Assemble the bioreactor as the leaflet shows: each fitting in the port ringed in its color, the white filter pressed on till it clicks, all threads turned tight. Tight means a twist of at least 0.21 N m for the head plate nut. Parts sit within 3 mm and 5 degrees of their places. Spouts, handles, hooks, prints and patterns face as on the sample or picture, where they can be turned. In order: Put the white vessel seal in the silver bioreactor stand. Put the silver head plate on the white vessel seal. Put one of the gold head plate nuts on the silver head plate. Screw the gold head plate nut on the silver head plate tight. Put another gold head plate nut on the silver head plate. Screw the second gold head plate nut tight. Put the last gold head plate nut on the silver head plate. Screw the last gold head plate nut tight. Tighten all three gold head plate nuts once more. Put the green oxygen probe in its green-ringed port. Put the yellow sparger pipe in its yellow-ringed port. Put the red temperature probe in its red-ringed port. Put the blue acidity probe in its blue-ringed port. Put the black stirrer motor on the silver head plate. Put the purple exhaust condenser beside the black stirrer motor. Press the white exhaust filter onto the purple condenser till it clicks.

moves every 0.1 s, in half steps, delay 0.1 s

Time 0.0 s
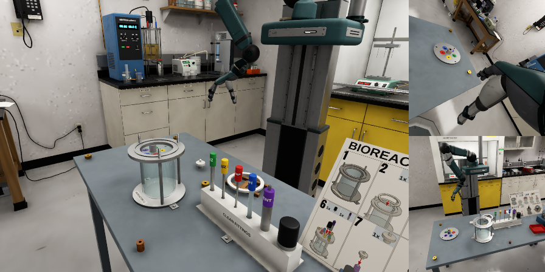C521 R519561529500600499408500538096t515488623i521606624m504606625e508430538

hold
Rt500499499i500502499
Rt500492497i500509496m500505498
Rt499485492i500518489m500514492
Rt499480487i500522484m500515489
Rt500483486i500518486m500515488
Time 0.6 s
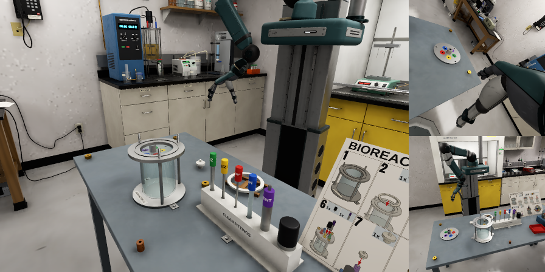C521 R519561529500600499408500538096t515481620i521613621m504612623e508430538

Rt500490491i500509491m500513489
Rt501496495
Rm500504497
Rt500501500i500499501m500500501
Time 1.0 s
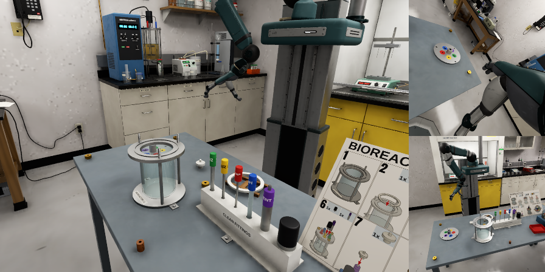C521 R519561529500600499408500538096t515464607i521629607m504629609e508430538

R493504493500496500500t500502502m500499501
R480510482500492500500t500506505i500496503m500498501
R475518465498486500500t500502502i500499501
R479526446498482502500t500499499m501500500
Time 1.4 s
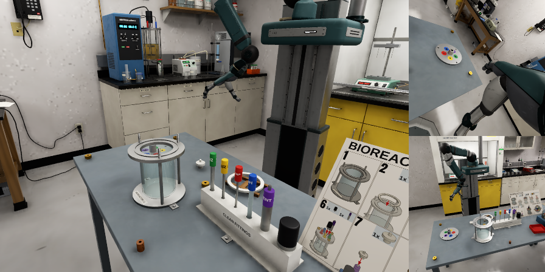C521 R516562526500600499406500534096t515467610i521627609m504629609e506432533

R482530434496478502500i500502499m500501500
R481532430496478502500
R483532430496476501500
R485532429496476501500
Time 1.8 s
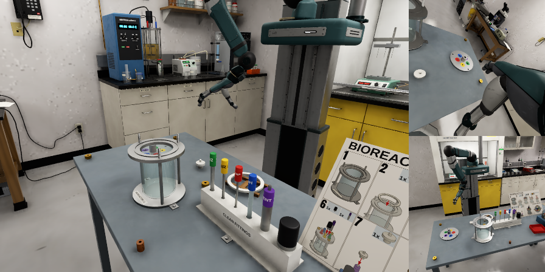C521 R512568514499600497402499521096t515466608i521628608m504629609e501437521

R489530427496478502500
R495530426496478501500
R499532426496476501500
R503532425496476501500
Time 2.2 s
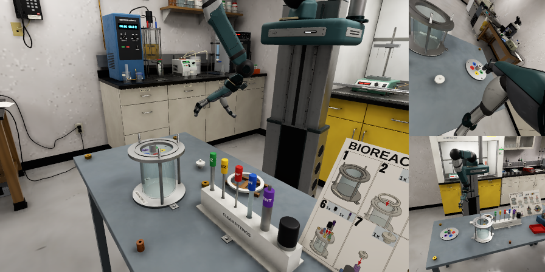C521 R510576497499600494400500501096t515465608i521629608m504629609e499446499

R509532424496478501500
R512530424496478501500
R517530425496476501500
R521532425496476501500
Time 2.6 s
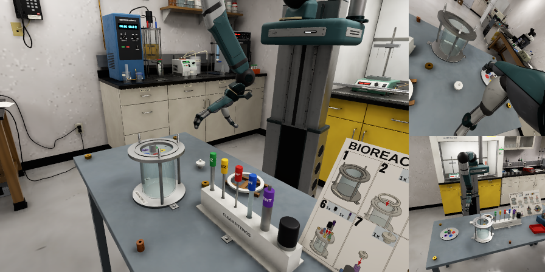C521 R511582483500600492401499485096t515465608i521629608m504629609e501451485

R525532426496478499500
R531532429496478499500
R536530431496476499500
R540530432496476499500
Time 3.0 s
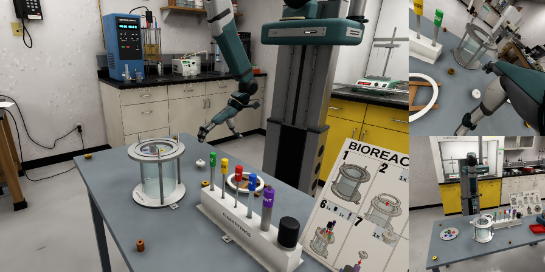C521 R518590465503599489406499466096t515465608i521629608m504629609e510459465

R544532436496478499500
R547532438496478499500
R551530441496478499500
R553530445496478499500
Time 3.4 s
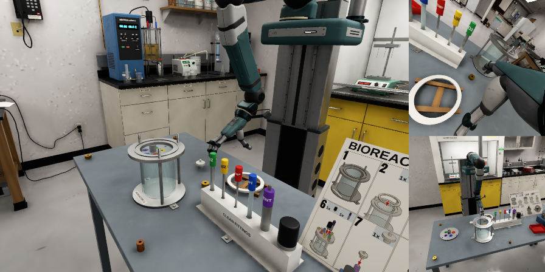C521 R526596453505599487412499452096t515465608i521629608m504629609e518465454

R549526454498480498500
R538518465498484498500
R524510479
hold
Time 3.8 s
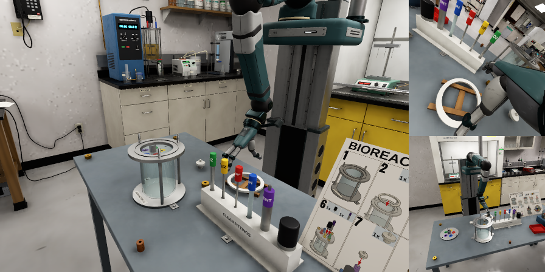C521 R536602443508599487420499440096t515465608i521629608m504629609e528470444

hold
R500500500500500500500
hold
hold
R500502500
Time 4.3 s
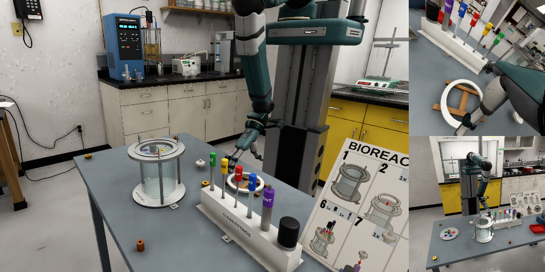C521 R537602442509599486421499439096t515465608i521629608m504629609e530471443

R500518500
R500536500
R500550502
R500558502
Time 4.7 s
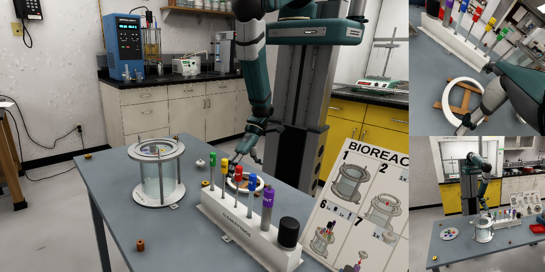C521 R537609442509599486421499439096t515465608i521629608m504629609e531477444

R500550502
R500536502
R500518500
hold
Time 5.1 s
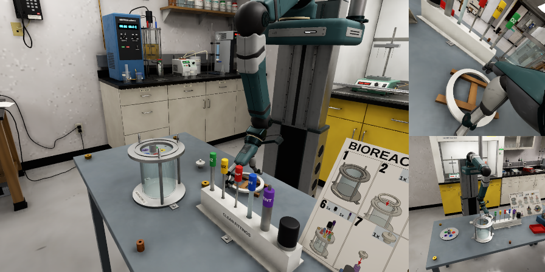C521 R537618443509599486421499439096t515465608i521629608m504629609e532484446

hold
Rt500503503i500494504m500494504
Rt500504504
Rt500504504i500495504m500495504
Rt500503503i500497503m500496504
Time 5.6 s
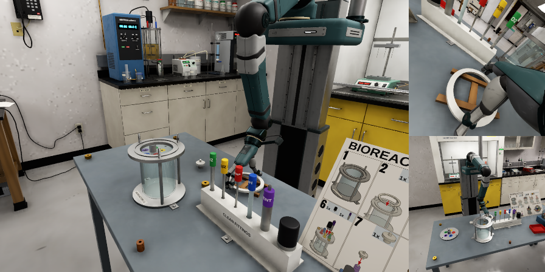C521 R537618443509599486421499439096t515468611i521624612m504624613e532484446

Rt500503502i500497503m500496504
Ri500496504m500495504
Rt500497498i500495504m500495504
Ri500494504m500494503
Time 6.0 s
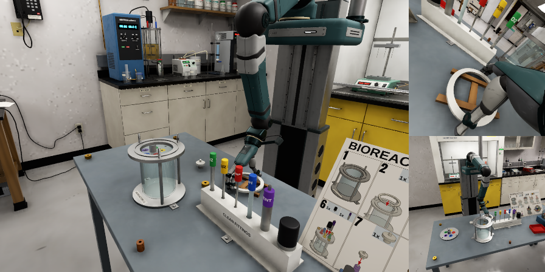C521 R537618443509599486421499439096t515471613i521620616m504619618e532484446

Ri500492505m500494504
Ri500493504m500495503
Ri500499500m500495503
Rm500495503
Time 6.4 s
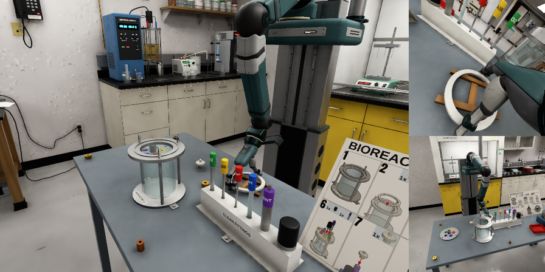C521 R537618443509599486421498439096t515467611i521614620m504613622e532484446

Rm500495503
Rt500503502i500497502m500500499
Rt500506504i500494503m500499499
Rt500509505i500492503m500497499
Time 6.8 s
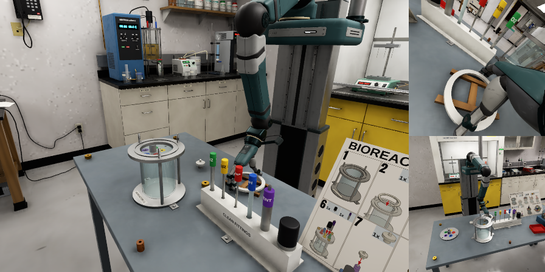C521 R537618443509599486421498439096t516468611i521614620m504611623e532484446

Rt499507504
Rt498504502i499491503m500494501
hold
Rt497501500
hold
R498498500
R498482500t497501500i500488505m501492502
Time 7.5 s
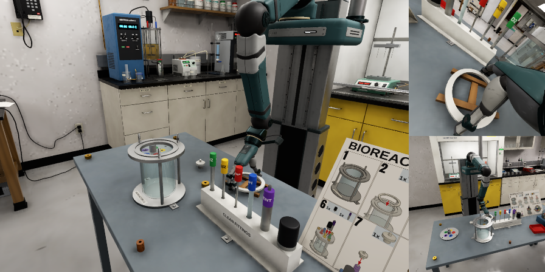C521 R537617443509599486421499439096t516472614i521615619m504613622e532484446

R498462500
R498438500
R496418499
R490406497500502500500t501507504m500497501
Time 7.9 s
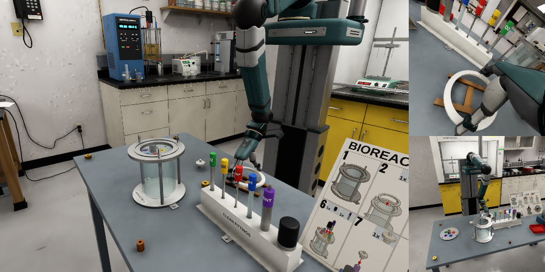C521 R537609443509599486421498439096t514473614i521608622m504608623e531477444

R479404497500506498500t502509505i500496502m500495502
R473424495502506498500t501503502i500489501m500494501
R484464498t500502502i500491501m500493501
R496492501500500500500t500502501i500494500m500494500
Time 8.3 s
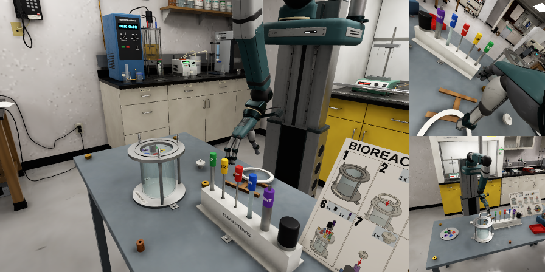C521 R533590442509599486419499441096t515480618i521599625m505602625e527458444

Rt500503502i500494500m500494500
Ri500494500m500495500
Rt500504503i500494500m500495500
Rt500501501i500524495m500519496
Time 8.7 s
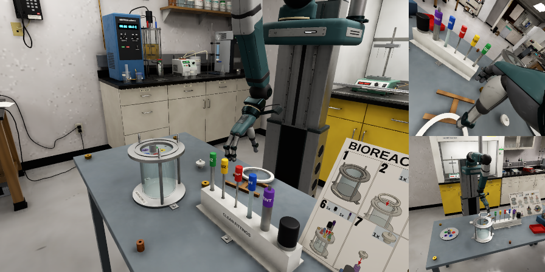C521 R532589442509599486419499442095t515482620i521590625m505595625e526456444

Rt501492495i500537486m500532487
Rt500482488i500535484
Rt498484489m500518489
Rt499491492i500507494m500508494
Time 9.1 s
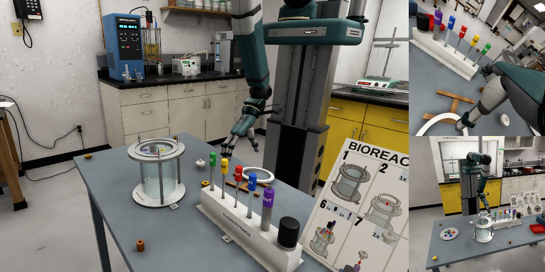C521 R532589442509599486419499442096t515475616i521621614m504621615e526456444

Rt500496495
hold
Rt501499499
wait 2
R500484500
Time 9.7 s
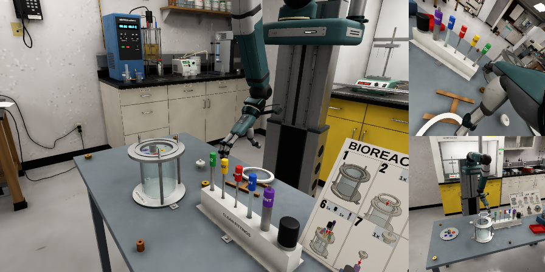C521 R532589442509599486419499442096t515465608i521628608m504629609e526456444

R502474500
R512500502500498500500
R521536505500496500500
R521560503500496500500
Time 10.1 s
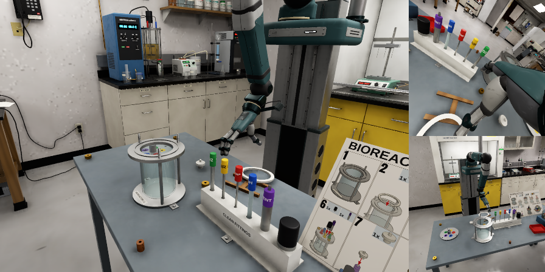C521 R534587442509599486419499441096t515465608i521628608m504629609e527455443

R516566502498496500500
R510552503
R504534501500498500500
R500518500
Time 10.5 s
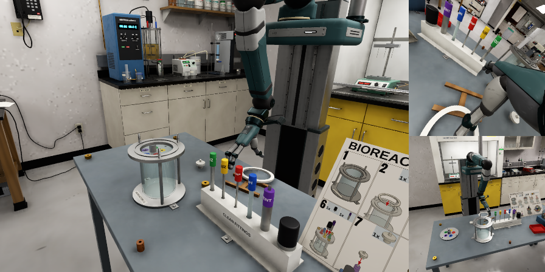C521 R537601443509599486421499439096t515465608i521628608m504629609e530470443

hold
hold
hold
hold
R500484500
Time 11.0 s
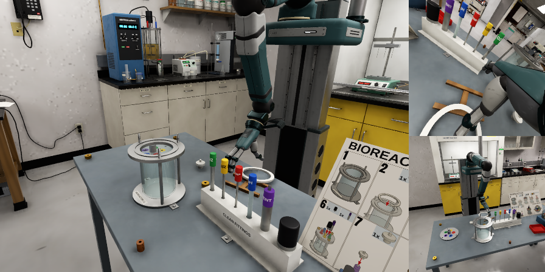C521 R537602443509599486421499439096t515465608i521628608m504629609e530470443

R500464500
R500444500
R500428500
R500422500
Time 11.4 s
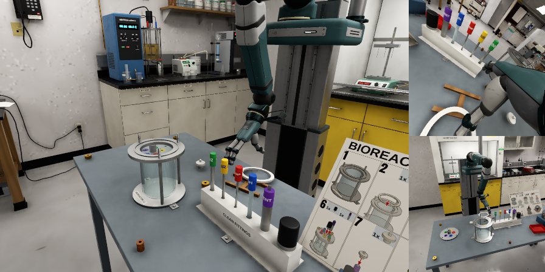C521 R537593443509599486421499439096t515465608i521628608m504629609e529464442

R500426500
R500444500
R500462500
R500482500
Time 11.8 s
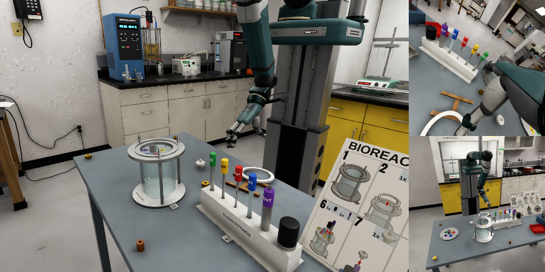C521 R537579443509599486421499439096t515465608i521628608m504629609e529449442

hold
R500500500
hold
B499500500
B490500500
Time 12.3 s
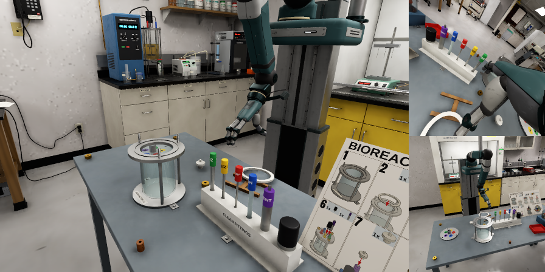C521 R537577443509599486421499439096t515465608i521628608m504629609e529446442

B476500500
B464500500
B463500500
B471500500
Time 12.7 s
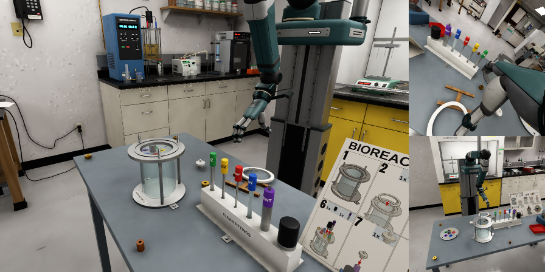C521 R547577453509599486421498439096t515465608i521628608m504629609e538446452

B487500499
B498500491
B502500476
B501500458
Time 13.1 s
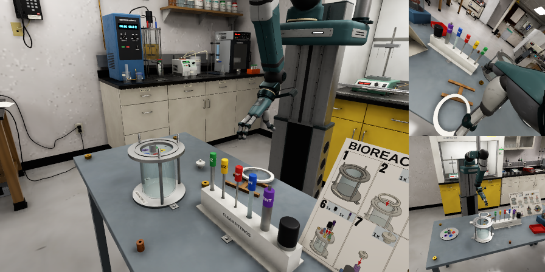C521 R546577456509599486419499441096t515465608i521628608m504629609e538446456

B500500444
B499500436
R498500500500500500500 B500500434
B500500437
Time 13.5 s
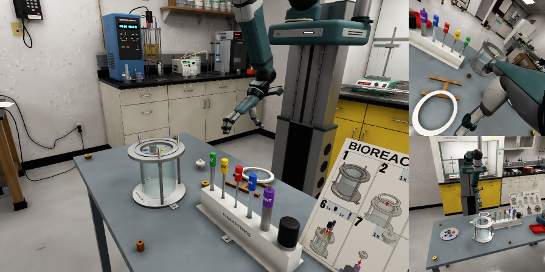C521 R536577467506599485411499455096t515465608i521628608m504629609e529446466

B500500445
B500500458
B500500473
hold
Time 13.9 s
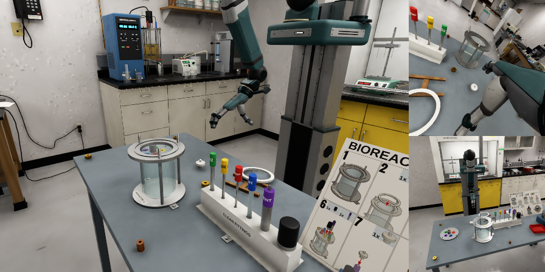C521 R527577479504599484405499469096t515465608i521628608m504629609e519446480

R502500498
hold
hold
hold
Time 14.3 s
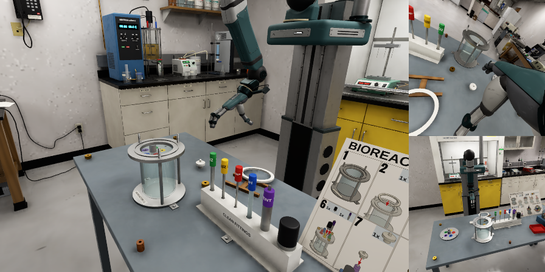C521 R526577479504599484405499470096t515465608i521628608m504629609e518446481

R500498500
R505490495502494502500
R513484490504486503500
R518494484507480505500
